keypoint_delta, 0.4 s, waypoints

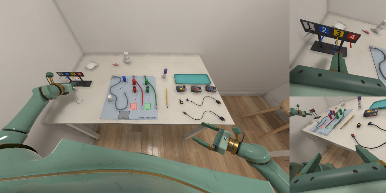R 301 544 137, -69 44 58, 70 18 70, 110. L -501 513 455, 0 57 82, 100 0 0, 1. Base. Camera 602, 0 83 56, 100 0 0

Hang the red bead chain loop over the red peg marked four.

R500500500 L534501507495499501504499501 B500500500
